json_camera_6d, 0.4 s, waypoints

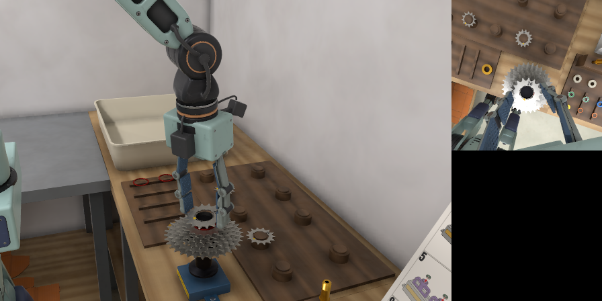R -38 101 768, 3 87 49, 82 26 -51, 67. Base. Camera 574, 3 -91 -41
{"arm": {"position": [-0.038, 0.101, 0.768], "rotation": [0.568, -0.421, 0.707, 0.823, 0.258, -0.507], "gripper": 0.067}, "base": [0.000, 0.000, 0.000]}

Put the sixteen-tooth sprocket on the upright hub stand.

{"arm": {"position": [-0.036, 0.104, 0.772], "rotation": [0.568, -0.378, 0.731, 0.823, 0.255, -0.507], "gripper": 0.061}, "base": [0.000, 0.000, 0.000]}
